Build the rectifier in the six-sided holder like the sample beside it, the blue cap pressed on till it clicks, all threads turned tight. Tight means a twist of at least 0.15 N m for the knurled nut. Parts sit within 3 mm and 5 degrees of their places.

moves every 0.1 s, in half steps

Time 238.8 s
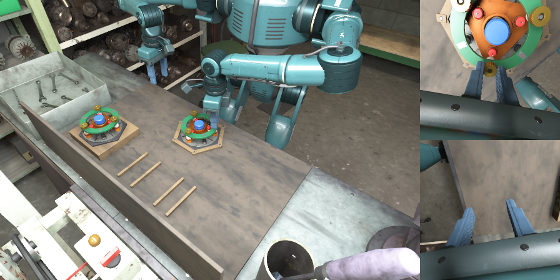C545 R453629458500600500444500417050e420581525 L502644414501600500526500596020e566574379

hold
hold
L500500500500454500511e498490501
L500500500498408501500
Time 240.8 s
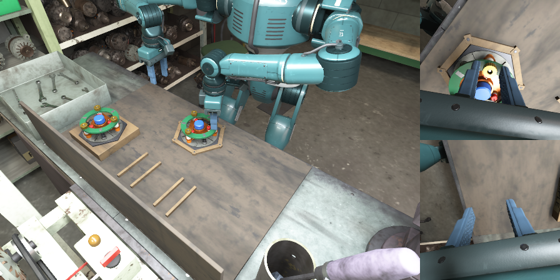C545 R453630458500600500444500417050e420581525 L502644414502600499496500400031e566573379

L500500500500386500500
L500500500500386500500e500498500
L500500500498388501500
L500500500498388501500
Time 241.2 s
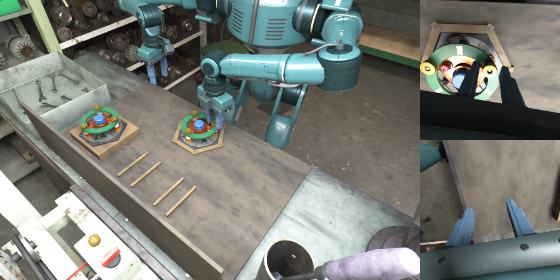C545 R453629458500600500444500417050e420581525 L502644414502600500571499429031e566573379

L500500500498388501500
L500500500498386501500e500496500
L500500500498386501500
L498500501498388501500
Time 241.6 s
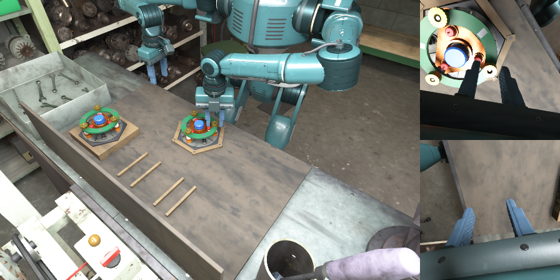C545 R453629458500600500444500417050e420581525 L502644414502600500600498504031e566573379

L498502501498388501500
L500500500500402500469
L500500500500478500500e502492499
L500500500500560500500
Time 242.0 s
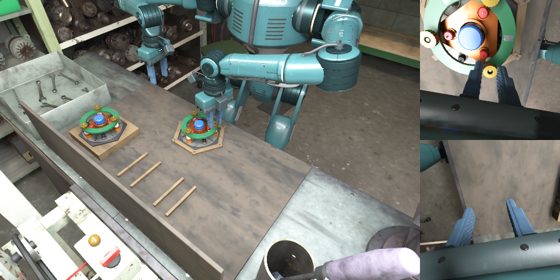C545 R453630458500600500444500417050e420581525 L502645414502600500583498556021e566573379

L500500500502604499500
L500500500502614499500
L500500500502614499500
L500500500502614499500
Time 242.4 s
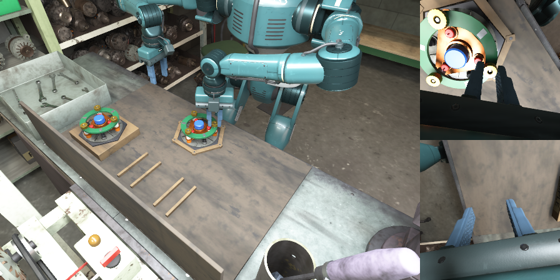C545 R453629458500600500444500417050e420582525 L502645414502600500598498481020e566573379

L500500500502612499500
L500500500502612499500
L500500500502612499500
L500500500502614499500
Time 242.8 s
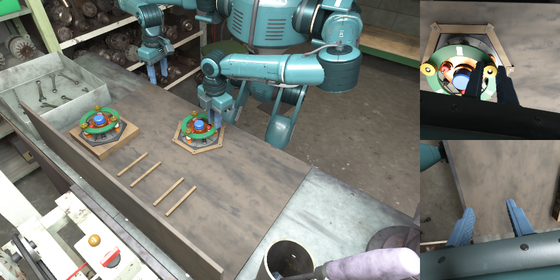C545 R453629458500600500444500417050e420582525 L502645414502600500554499416020e566573379

L500500500502614499500e500496500
L500500500502612499500
L500500500502612499500
L500500500502614499500
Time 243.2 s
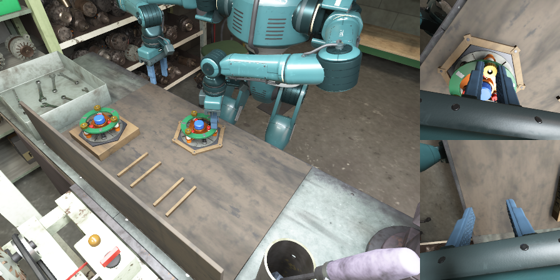C545 R453629458500600500444500417050e420581525 L502645414502600500475500403020e566573379

L500500500502614499500
L500500500502612499500
L500500500502612499500
L500500500501612498500
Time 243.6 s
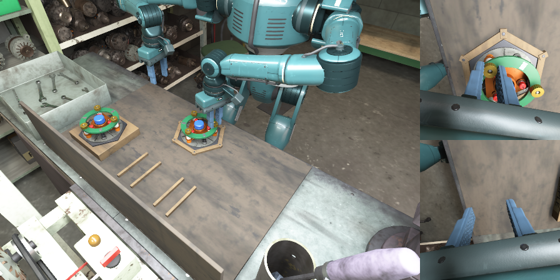C545 R453629458500600500444500417050e420581525 L502645414501600500412501452020e566574379

L500500500501614498500
L500500500501614498500e500492500
L500500500501612498500
L500500500501612498500
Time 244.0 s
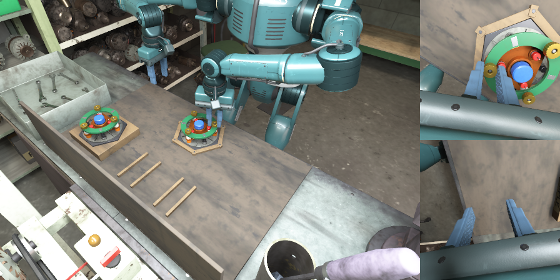C545 R453630458500600500444500417050e420581525 L502645414501600500405501532020e566573379

L500500500501614498500
L500500500501614498500
L500500500501612498500
L500500500502612499500
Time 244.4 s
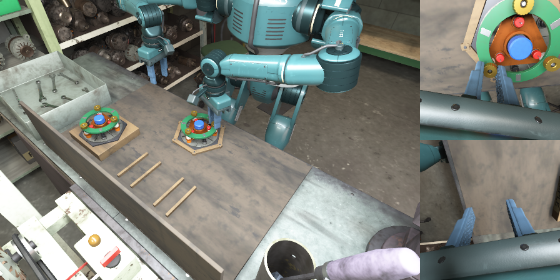C545 R453629458500600500444500417050e420581525 L502645414502600500459501591020e566574379

L500500500502612499500
L500500500502606499500
L500500500500568500500
L500500500500526500500
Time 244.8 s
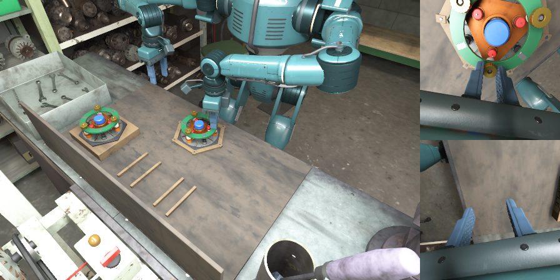C545 R453629458500600500444500417050e420581525 L502645414501600500526500597020e566574379

hold
hold
L500500500500454500511e500496500
L500500500500408500500
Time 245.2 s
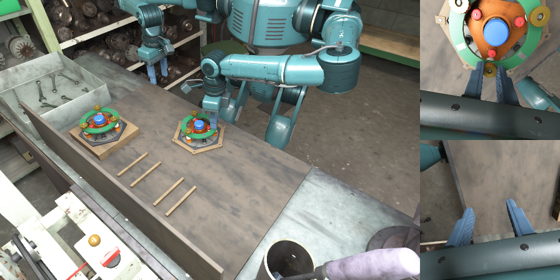C545 R453629458500600500444500417050e420581525 L502645414502600500517500599022e566574379

L500500500498390501500
L500500500498388501500
L500500500498388501500e500498500
L500500500498388501500
